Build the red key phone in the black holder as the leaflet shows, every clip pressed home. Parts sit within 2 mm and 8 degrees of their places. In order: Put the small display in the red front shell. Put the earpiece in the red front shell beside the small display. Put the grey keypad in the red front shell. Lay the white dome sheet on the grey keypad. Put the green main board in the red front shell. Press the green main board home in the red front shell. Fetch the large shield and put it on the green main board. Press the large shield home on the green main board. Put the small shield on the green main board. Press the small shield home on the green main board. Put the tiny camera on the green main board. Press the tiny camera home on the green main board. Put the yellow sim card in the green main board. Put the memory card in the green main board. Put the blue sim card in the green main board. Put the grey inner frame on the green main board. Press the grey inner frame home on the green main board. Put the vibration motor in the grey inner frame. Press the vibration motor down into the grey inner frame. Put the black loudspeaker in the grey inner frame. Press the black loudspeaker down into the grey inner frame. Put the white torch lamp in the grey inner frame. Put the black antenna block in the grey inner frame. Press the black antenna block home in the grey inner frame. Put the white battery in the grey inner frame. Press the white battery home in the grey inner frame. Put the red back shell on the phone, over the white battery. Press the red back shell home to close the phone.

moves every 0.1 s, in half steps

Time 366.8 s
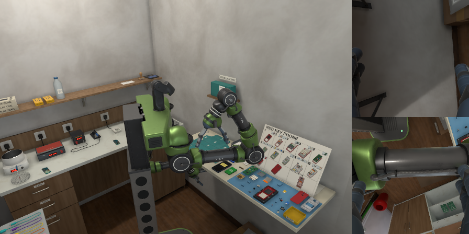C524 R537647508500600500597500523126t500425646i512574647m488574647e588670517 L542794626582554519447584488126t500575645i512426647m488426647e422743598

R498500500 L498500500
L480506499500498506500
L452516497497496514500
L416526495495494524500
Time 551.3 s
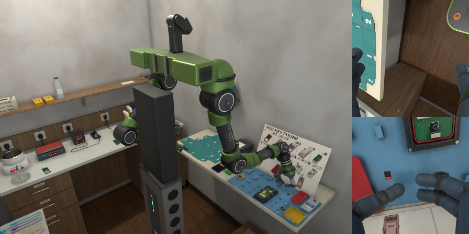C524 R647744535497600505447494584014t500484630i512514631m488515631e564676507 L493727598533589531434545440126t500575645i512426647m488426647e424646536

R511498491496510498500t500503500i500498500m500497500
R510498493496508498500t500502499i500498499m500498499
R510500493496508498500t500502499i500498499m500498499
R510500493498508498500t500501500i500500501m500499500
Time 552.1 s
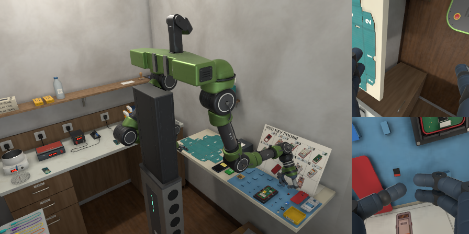C524 R650744533499600502455498589009t500486630i512512631m488512630e567675508 L493727598533589531434545440126t500575645i512426647m488426647e424646536

R510502493496508500500
R510502493496508498500
R508504492498508498500
R506504492498508498500
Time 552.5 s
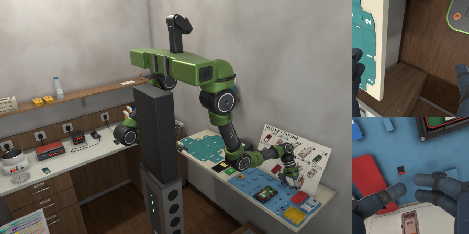C524 R652745532500600500459499591009t500486630i512512631m488512630e570674509 L493727598533589531434545440126t500575645i512426647m488426647e424646536

R506504494498508498500
R506504494498506500500
R506504494498506500500
R506504494
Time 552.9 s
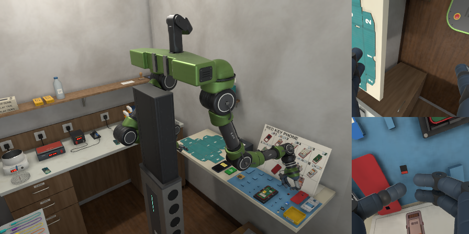C524 R653746531500600500463500593009t500486630i512512631m488512630e571673509 L493727598533589531434545440126t500575645i512426647m488426647e424646536

R504504496498504500500
R502504496498504500500
R502504496
R500504496
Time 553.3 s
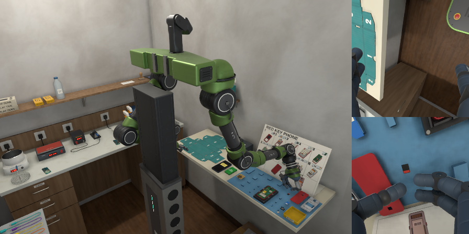C524 R654747530500600499465501594009t500486630i512512631m488512630e572673510 L493727598533589531434545440126t500575645i512426647m488426647e424646536

R500504498500502498500
R500504498500502498500
hold
R500504498500502500500
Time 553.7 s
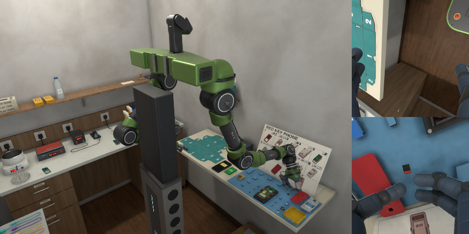C524 R654747530500600498466502594009t500486630i512512631m488512630e573673510 L493727598533589531434545440126t500575645i512426647m488426647e424646536

hold
R500502500
R500502500
hold
